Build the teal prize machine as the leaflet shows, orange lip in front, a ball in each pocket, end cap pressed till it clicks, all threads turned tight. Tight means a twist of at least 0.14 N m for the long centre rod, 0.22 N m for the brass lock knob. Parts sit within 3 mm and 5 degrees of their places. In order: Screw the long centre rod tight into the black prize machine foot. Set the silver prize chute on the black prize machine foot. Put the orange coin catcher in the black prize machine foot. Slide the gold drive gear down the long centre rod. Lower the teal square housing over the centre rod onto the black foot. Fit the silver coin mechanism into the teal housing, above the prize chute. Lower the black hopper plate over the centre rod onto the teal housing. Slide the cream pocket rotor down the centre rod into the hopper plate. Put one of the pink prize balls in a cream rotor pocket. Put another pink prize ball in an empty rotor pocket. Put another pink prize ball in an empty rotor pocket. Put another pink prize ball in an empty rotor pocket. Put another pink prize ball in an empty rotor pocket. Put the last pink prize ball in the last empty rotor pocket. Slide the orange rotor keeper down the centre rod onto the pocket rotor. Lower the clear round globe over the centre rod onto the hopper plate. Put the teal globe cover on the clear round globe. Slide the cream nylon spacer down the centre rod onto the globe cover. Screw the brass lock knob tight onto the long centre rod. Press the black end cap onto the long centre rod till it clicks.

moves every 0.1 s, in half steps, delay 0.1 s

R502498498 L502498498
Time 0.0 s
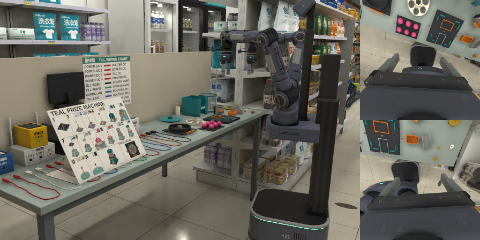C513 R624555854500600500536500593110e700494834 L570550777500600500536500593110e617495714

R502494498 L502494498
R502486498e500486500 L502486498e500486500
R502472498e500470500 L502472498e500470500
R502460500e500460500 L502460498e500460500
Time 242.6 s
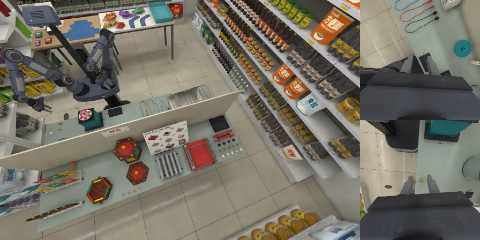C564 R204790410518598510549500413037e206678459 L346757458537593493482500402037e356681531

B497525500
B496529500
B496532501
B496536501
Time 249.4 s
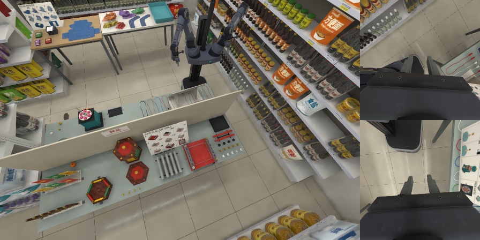C564 R507790580520598506529500404037e520678628 L657757597535593485461500408037e682681665

B502544435
B502549429
B502551426
B503553423
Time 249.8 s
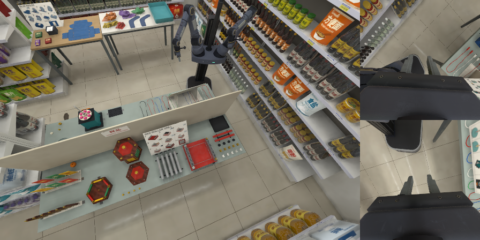C564 R514790601521598501509500400037e536678645 L664757587531593479443500418037e702681649

B503555419
B503556418
B503557417
B504558416
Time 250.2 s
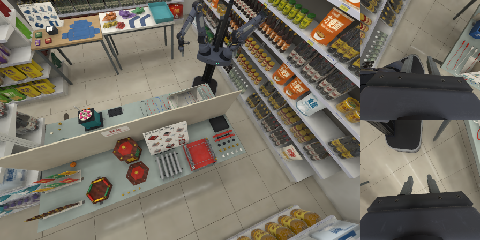C564 R527790624520598496484500401037e560678661 L669757573525593472425500434037e721681624

B504558415
B503559413
B503557416
B503557417
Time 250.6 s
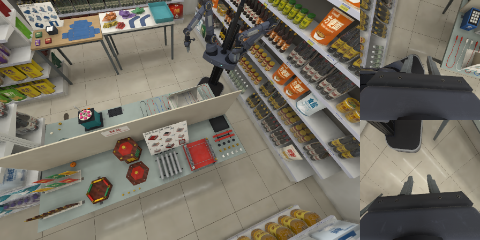C564 R546790643519598491460499408037e587678671 L671757558517593466411500455037e734681594

B503557417
B503554421
B503551425
B502549429
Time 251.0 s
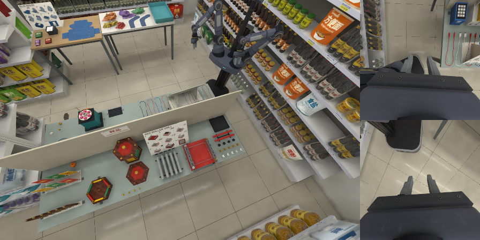C564 R568790656516598487439499421037e614678674 L669757544508593463402500478037e739681564

B502548430
B502545434
B502541439
B501536447
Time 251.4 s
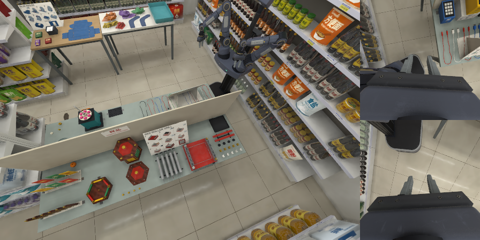C564 R588790662513598484425500434037e636678671 L665757533501593463400500497037e737681539

B501534450
B501530457
B500526463
B500520470
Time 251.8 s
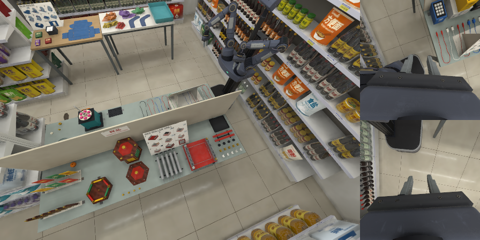C564 R602790665511598483417500445037e651678667 L661757526496593463401500511037e734681522

B500516477
B500512483
B500506490
hold
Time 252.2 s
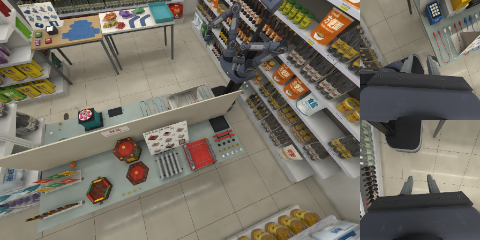C564 R608790665510598482414500449037e657678664 L659757523494593463401500516037e731681516

hold
hold
hold
hold
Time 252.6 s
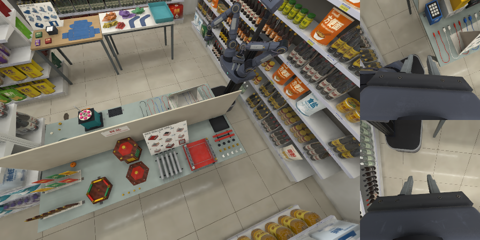C564 R608790666510598482414500450037e657678664 L659757524494593463401500516037e731681516

B500502500
B500505500
B500510500
B500515500
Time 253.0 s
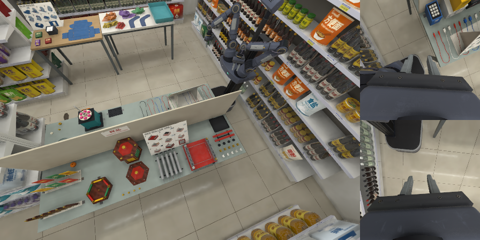C564 R608790664510598482414500450037e658678662 L659757522494593463401500516037e732681514

B500519500
B501524500
B501528499
B500534499
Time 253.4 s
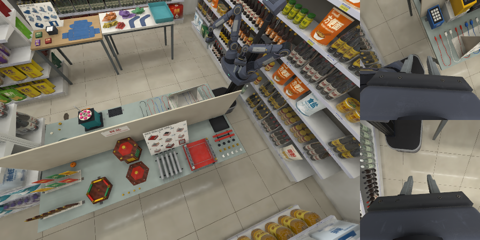C564 R612790654510598482414500450037e661678653 L663757513494593463401500517037e735681504

B500537500
B501541500
B501546500
B501549499
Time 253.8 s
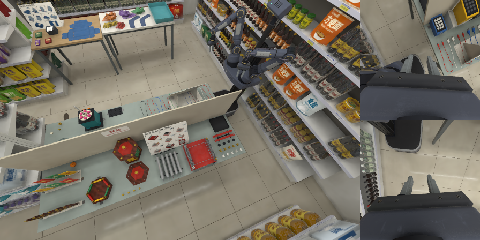C564 R618790638510598482414500450037e667678636 L669757496494593463401500517037e741681487

B501552499
B500555500
B500560500
B501562499
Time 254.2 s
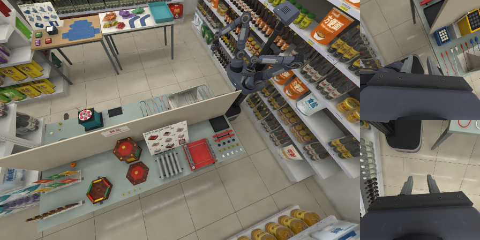C564 R626790615510598482414500450037e675678614 L677757473494593463401500517037e749681465

B501565499
B501568499
B501570499
B501572500
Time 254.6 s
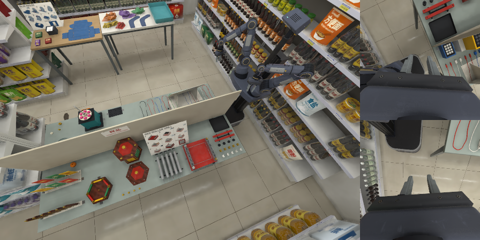C564 R636790588510598482413500450037e685678587 L686757446494593463401500517037e758681438

B501573500
B501574499
B501573499
B501574499
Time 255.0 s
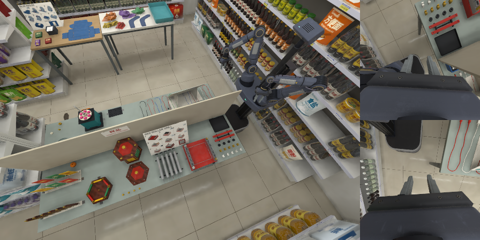C564 R647790558510598482413500450037e696678556 L696757416494593463401500517037e769681407

B501575499
B501577499
B501575500
B501576500
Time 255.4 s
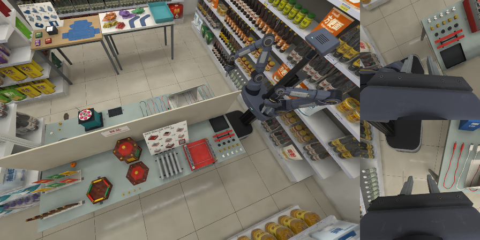C564 R657790528510598482413500450037e707678526 L707757385494593463402500517037e779681376

B501574499
B501573499
B501572499
B501567500
